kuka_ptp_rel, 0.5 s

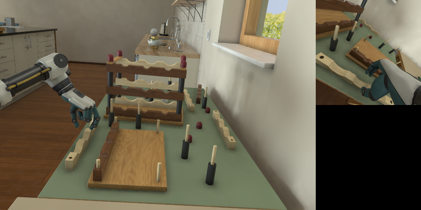R joints 20 57 100 -150 85 -129, 491 -453 78, 0 0 -100, 70 -71 0, 38, tips 15 20 124, 24 73 125, 7 74 125, -10 40 66, -21 39 60. Torso joints 248. Base. Camera 60 -1215 455, 69 65 -32, 70 -71 7

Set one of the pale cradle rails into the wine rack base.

PTP_REL {A1 -2.17, A2 -1.77, A3 -0.93, A4 -1.95, A5 -2.92, A6 0.19}
GRIP(38.6)
